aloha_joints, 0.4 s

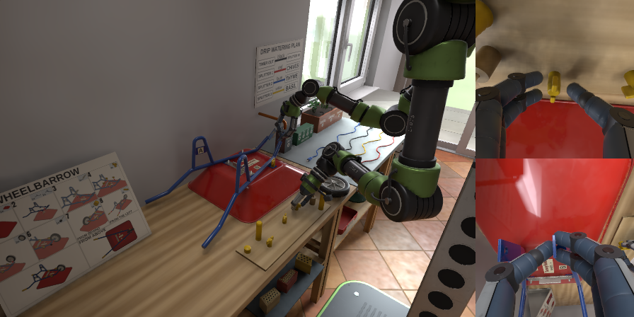R joints -6 12 94 14 -64 -167, 606 -88 175, 0 37 -93, -100 0 0, 0, tips 0 -7 144, 12 7 146, -12 6 145. L joints -37 -17 102 -44 -94 -47, 380 126 36, 37 -2 -93, 4 100 0, 27, tips 0 23 146, 12 -22 146, -12 -21 147. Torso joints 717. Base. Camera -59 967 730, 58 -66 -48, -75 -66 1
[-0.651, -0.291, 1.782, -0.764, -1.648, -0.814, 0.22, 0.000, 0.023, 0.146, 0.012, -0.022, 0.146, -0.012, -0.021, 0.147, -0.110, 0.217, 1.646, 0.241, -1.119, -2.916, 0.00, 0.000, -0.007, 0.144, 0.012, 0.007, 0.146, -0.012, 0.006, 0.145, 0.717, 0.000, 0.000, 0.000]

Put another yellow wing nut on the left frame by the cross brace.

[-0.649, -0.291, 1.780, -0.764, -1.645, -0.814, 0.14, 0.000, 0.017, 0.146, 0.012, -0.018, 0.146, -0.012, -0.016, 0.147, -0.110, 0.216, 1.647, 0.241, -1.118, -2.916, 0.00, 0.000, 0.020, 0.128, 0.012, -0.017, 0.132, -0.012, -0.018, 0.131, 0.717, 0.000, 0.000, 0.000]
